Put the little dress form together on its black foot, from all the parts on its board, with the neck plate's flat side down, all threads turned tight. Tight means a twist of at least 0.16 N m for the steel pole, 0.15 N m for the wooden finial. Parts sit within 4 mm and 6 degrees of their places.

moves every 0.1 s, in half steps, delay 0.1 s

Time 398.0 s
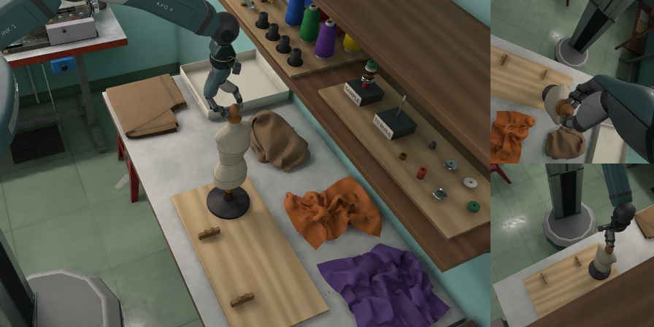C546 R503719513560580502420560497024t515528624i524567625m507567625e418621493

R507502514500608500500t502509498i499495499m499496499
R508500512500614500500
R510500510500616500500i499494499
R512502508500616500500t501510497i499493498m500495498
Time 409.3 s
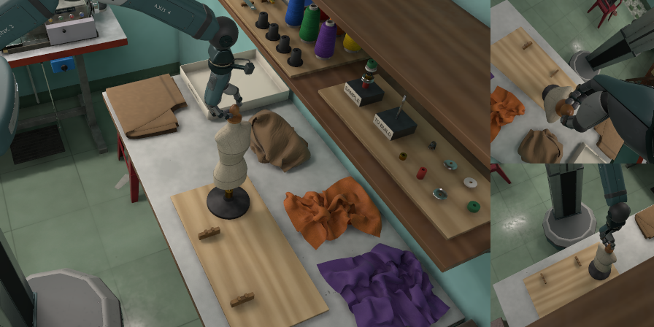C546 R503719512553580529430560462022t515529624i524566625m506566625e418620491

R502500500t500502500i500499500m500499500
R502498500t500499500i500501500m500501500
Rt500497500i500503500m500503500
R502498500500492500500t500496500i500505500m500504500
R504500496500458500500t500496500
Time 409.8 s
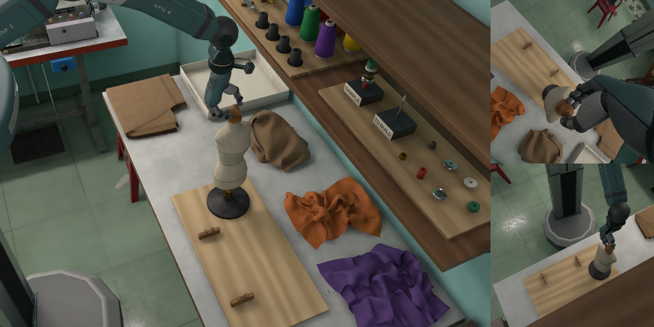C546 R503719512553580529430560461027t515526624i524569625m506569625e418620491

R506500492500420500500m500502500
R508500490500400500500i500500499
R510500494500396500500i500499500
R512500496500394500500t501499500i499500500m500501500
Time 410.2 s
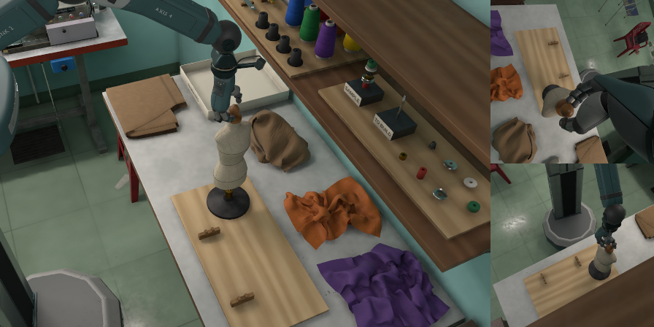C546 R504719512529580553461560430033t514523624i524572625m506571625e419620488

R512500498500392500500t501498500i500501500
R512500500500392500500
R512500502500390500500
R510500506500388500500
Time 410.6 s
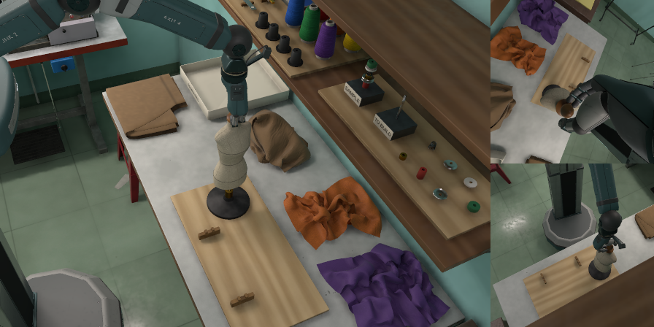C546 R505719512484580558520560423035t515522624i524572625m506572625e422625487

R510500508500388500500
R508500510500386498500
R506502512500386498500
R504500512500384500500
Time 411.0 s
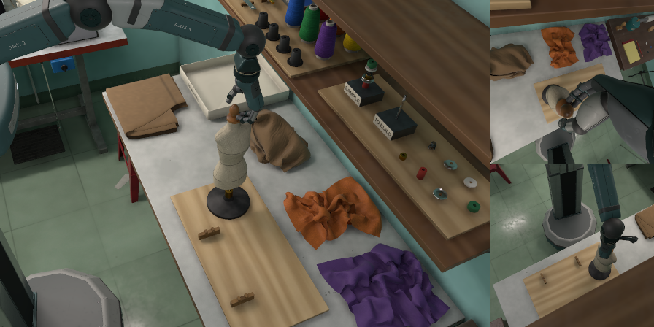C546 R505719512447580529570560461036t515521624i524572625m506572625e427634487

R502500512500382500500
R498500512500382500500
R495500514500382500500
R494500512500382500500
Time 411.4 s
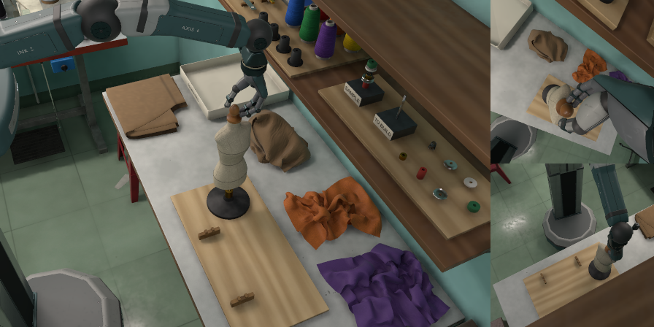C546 R505719513443580481576560525036t515521624i524572625m506572625e429643491

R492500510500380500500
R490500508500380500500
R488498506500382500500
R486498503500382500500
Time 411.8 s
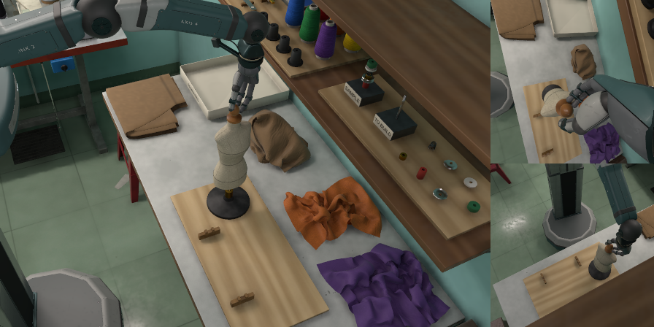C546 R505719514476580445531560573036t515521624i524572625m506572625e428643495

R486498501500382500500
R486500497500384500500
R488500494500386502500
R488498492500386502500
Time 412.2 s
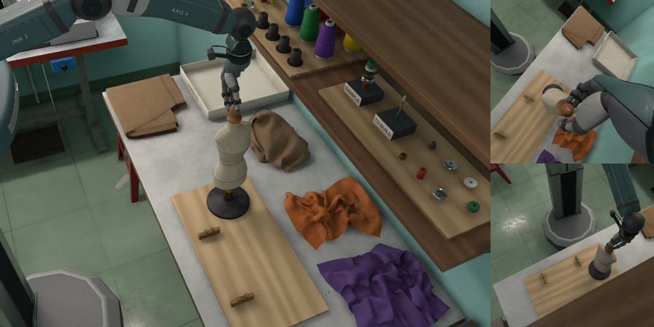C546 R504719514525580445467560573036t515521624i524572625m506572625e424633496

R492500492500396500500
R496500494500432500500
R498500498
hold
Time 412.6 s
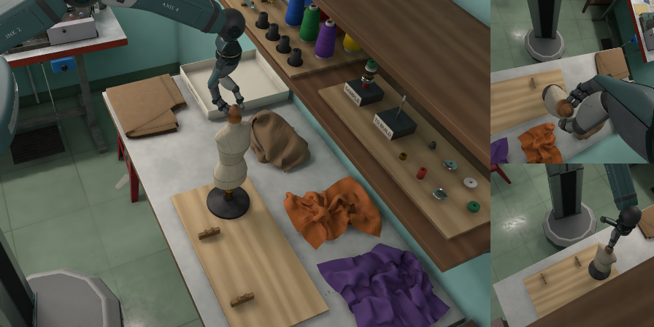C546 R504719513551580469432560541036t515521624i524572625m506572625e421626495

hold
R500502500t500504500i500496500m500495500
R498504500
Rt500504500m500495500
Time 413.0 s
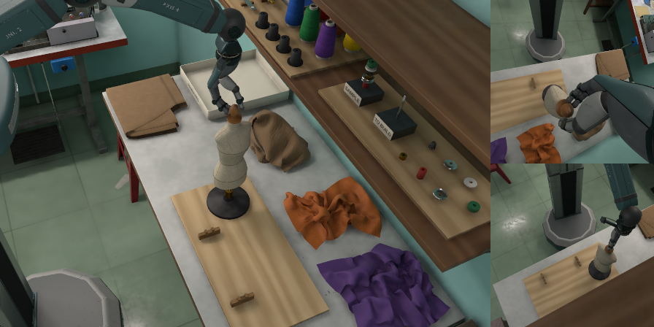C546 R504719513551580469432560541032t515523624i524571625m506570625e421626495

Rt500503500i500496500m500495500
Rt500503501m500499500
Ri500497501
Rt500505499i499498500m500496499
Rt501519494i498492498m500489496
Rt502526490i498488496m499485494
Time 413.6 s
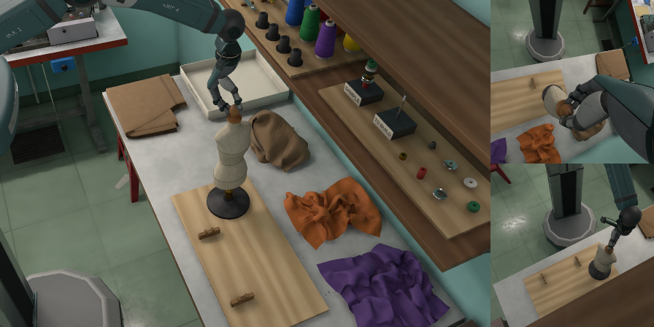C546 R503719514551580469432560541024t515527625i524567626m506566626e421626495

R500500500500508500500
R504500504500544500500t502526491i498486496m500485495
R508500508500584498500t503529489i498485495m500484494
R510500508500606498500t504533486i498483494m500482493
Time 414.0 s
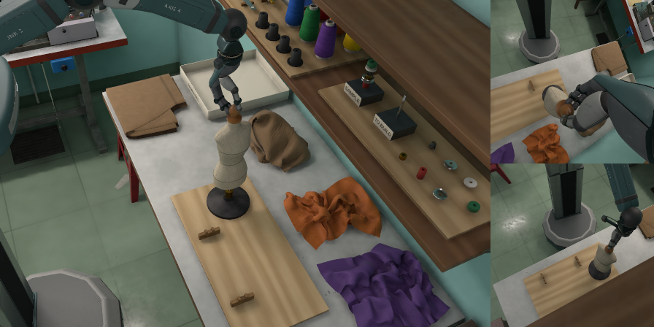C546 R504719514544580459441560554021t515528624i524565625m506564625e421627496

R512500504500612500500t504536484i497482494m499481492
R512500502500614500500t504534485i497484494m500483492
R514500499500616498500t504535485m500482492
R514500495500618498500t504536484i497483494
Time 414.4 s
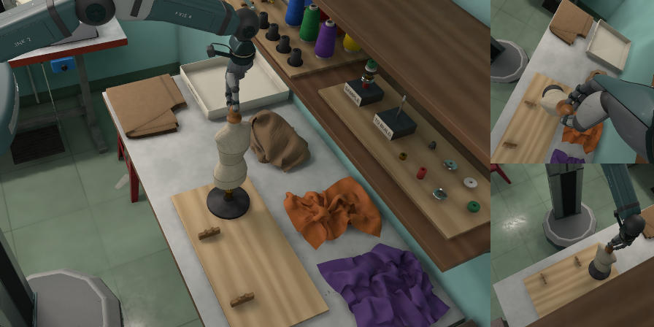C546 R504719514501580440497560580021t515528624i524565625m506564625e426637496

R512500492500618500500
R510500490500618500500
R508500488500618500500
R503500486500618500500
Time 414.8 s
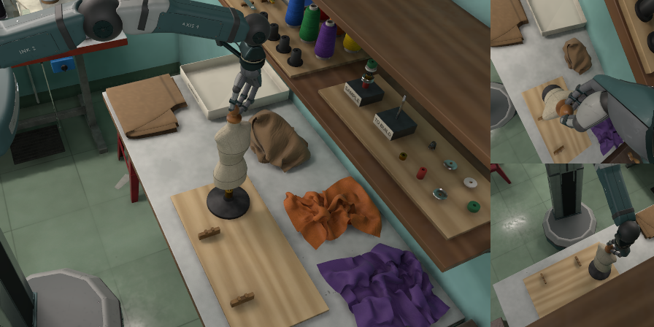C546 R505719514457580458558560555021t515528624i524564625m506564625e429645494

R501500486500618500500
R499500486500620500500
R495500484500618502500
R493500486500616502500
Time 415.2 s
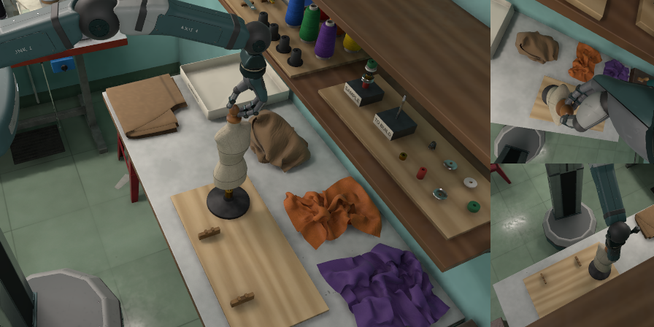C546 R506719513440580505580560494021t515528624i524564625m506564625e429641490

R492500488500616502500
R488500490500614500500
R486500493500614500500
R484500495500612502500t508537483
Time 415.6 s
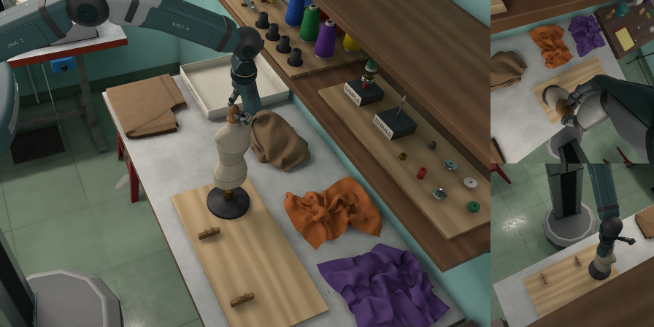C546 R505719512463580547551560438021t513528624i524564625m507565625e426631487

R484500497500604502500
R488500500500566502500
R494500502500526502500
hold
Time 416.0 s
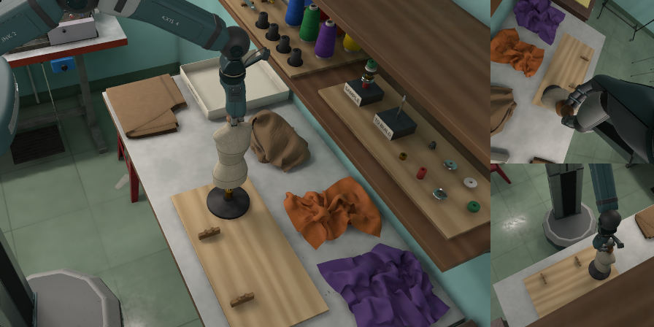C546 R505719512495580560508560421020t512529624i524563625m507565625e422624486

Rt510537483m498480491
R496500502
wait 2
R494500502500518500500t511537482
R492500504500534500500
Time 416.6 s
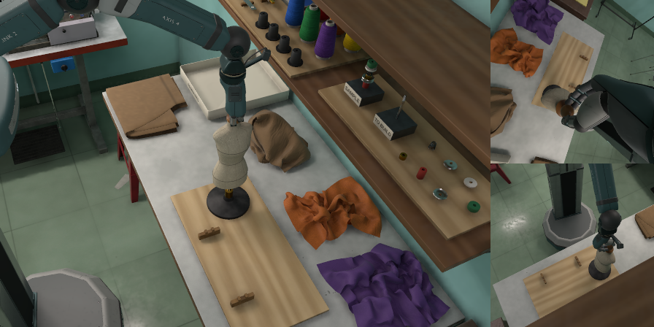C546 R505719512495580560507560420020t512529624i524563625m507565625e422624487

R492500504500542500500
R492500504500540502500t512537483
R494500504500526502500
hold
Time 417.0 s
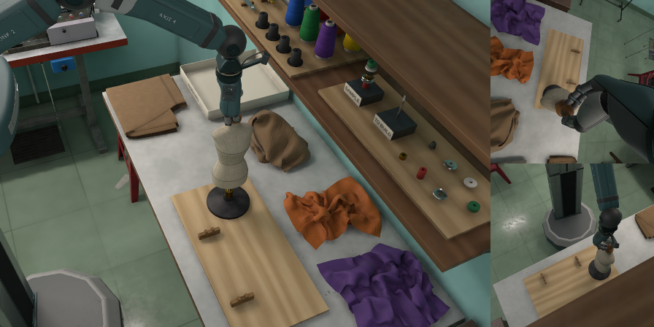C546 R504719512510580559487560421020t512529624i524563625m507565625e421622487

R498500504500502500500
Rt513537482
hold
hold
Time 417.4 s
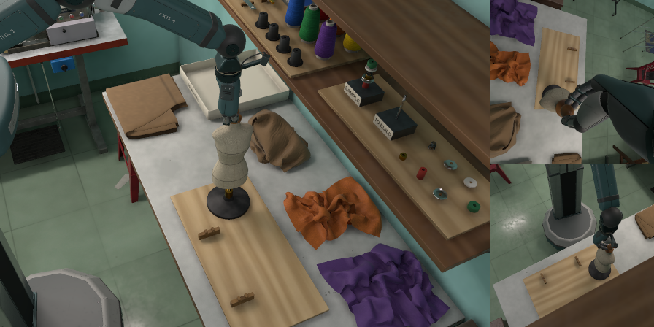C546 R504719512513580559483560422020t512529624i524563625m507565625e420622487

R496500504500518500500
R494500504500532500500
R496500504500526500500
R498500504
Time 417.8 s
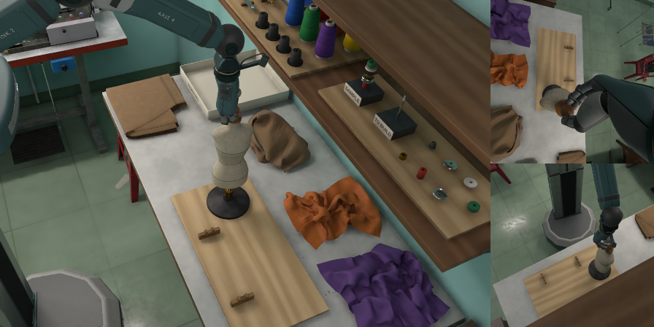C546 R504719512519580557475560424020t513529624i524563625m507565625e420621487

Rt514537482
hold
hold
Rt508520494i498492498m499490497
Rt499500500i500499500m500499500
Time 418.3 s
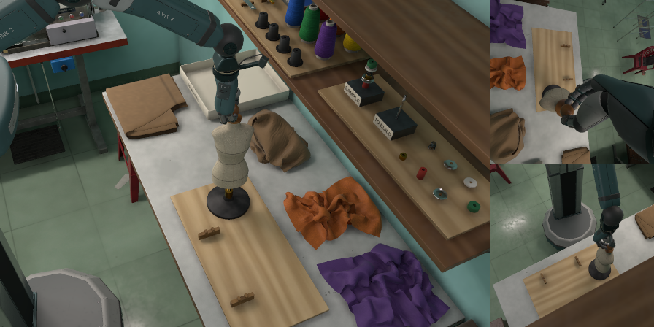C546 R504719512521580556472560425020t513529624i524564625m507565625e420621488

Rt500498500i500502500m500502500
Rt500496500i500504500m500504500
Rt501493500i500508500m500507500
Rt502494500i499508500m500507500
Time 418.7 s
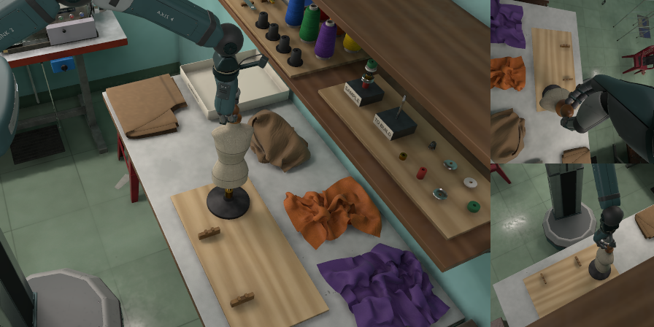C546 R504719512521580556471560425027t513525624i524567625m507568625e420621488

Rt502497500i499507500m500504500
Rt502500500i499500500m499500500
Rt501502500i500498500m500498500
Ri500497500m500498500
Rt500501500
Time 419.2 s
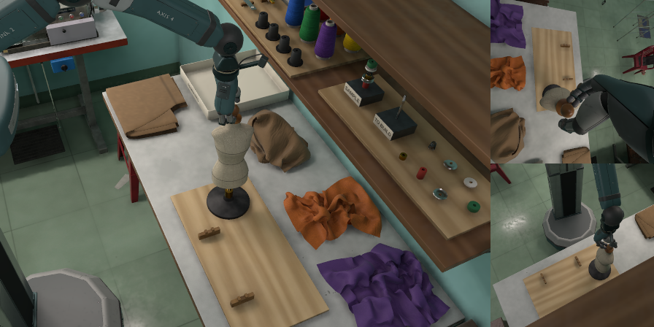C546 R504719512521580556472560425035t515522624i524572625m506572625e420621488

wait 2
R500482500t500488500i500512500m500513500
R498462500t500487500i500513500
R490436498
R476424493500500496500
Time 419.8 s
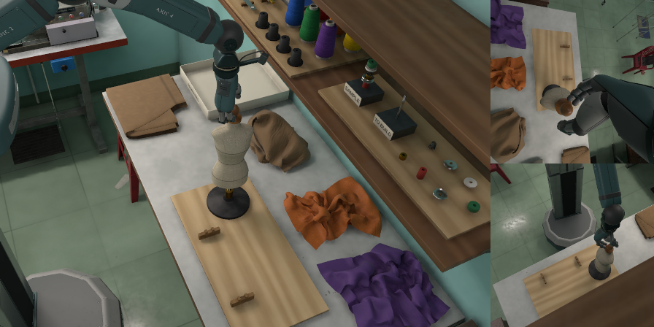C546 R504716512521580556472560425051t515514624i524580625m507581626e419619488

R443436484502500492500
R411462477504500488500
R397480474503500486500
R405488476504500488500
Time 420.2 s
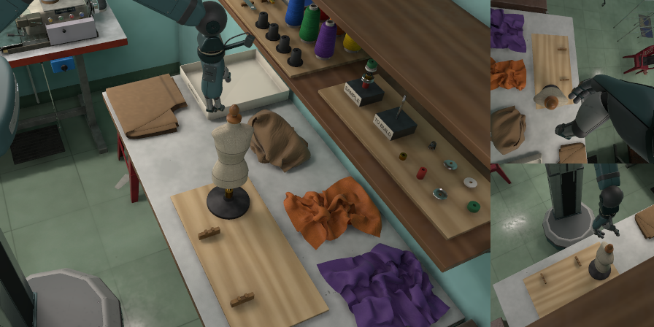C546 R493704509526578557475563426059t515509624i524584625m507584625e406605485

R429494481502500492500
R454498488502500494500
R476500495
hold
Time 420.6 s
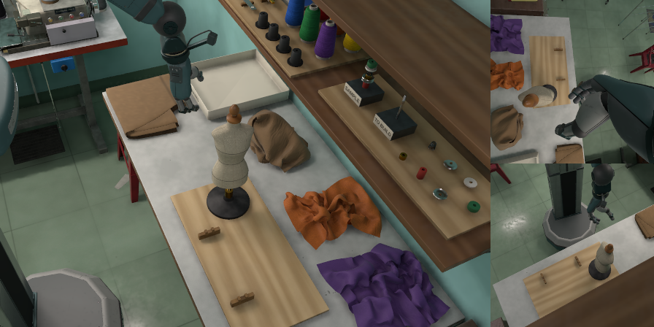C546 R478702505532574558480566427060t515509624i524584625m507584625e393594481

hold
hold
hold
hold
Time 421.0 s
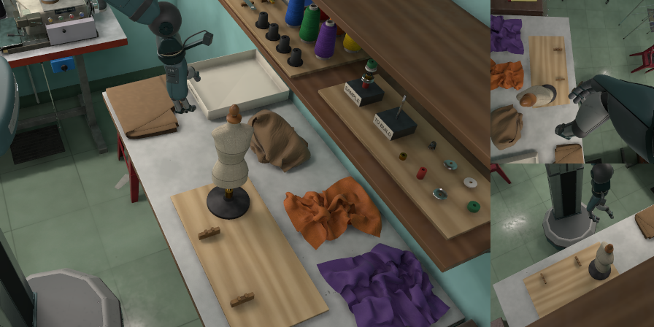C546 R477702505532574559480566427060t515509624i524584625m507584625e392593481

hold
hold
hold
hold
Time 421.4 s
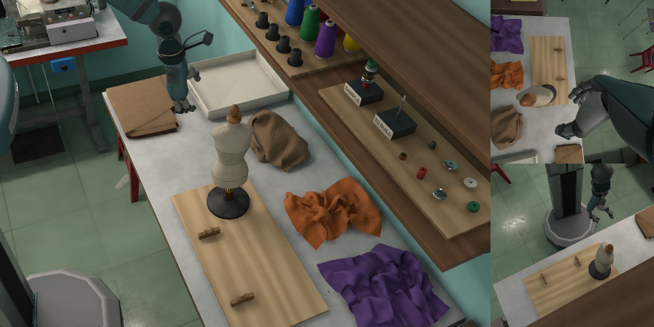C546 R477702505532574559480566427060t515509624i524584625m507584625e392594481

hold
hold
hold
hold
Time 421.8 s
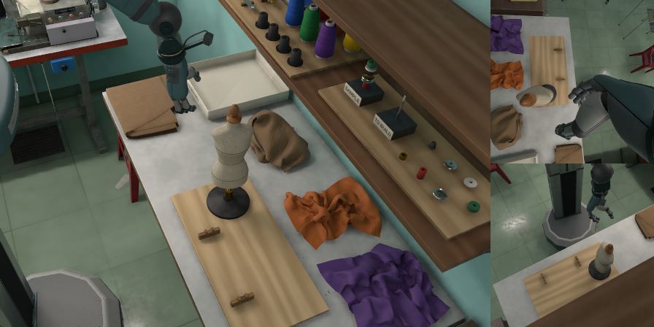C546 R477702505532574559480566427060t515509624i524584625m507584625e392594481

done
